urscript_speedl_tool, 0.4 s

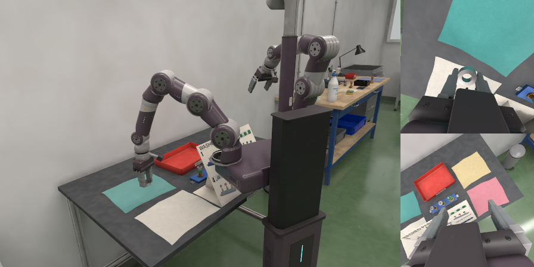R 296 293 1460, -24 84 48, 90 0 44, 94. L -277 642 1136, 1 100 -1, 46 1 89, 42. Base. Camera 761, -1 34 94, 100 4 0

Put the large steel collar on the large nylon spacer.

speedl(in_tool([0.000, 0.000, 0.000, 0.00, 0.00, 0.00]), a=5) # right
rq_move(0) # right
speedl(in_tool([0.035, 0.177, -0.012, 0.00, -0.01, 0.62]), a=5) # left
rq_move(155) # left
set_base([0.000, 0.000, 0.000])
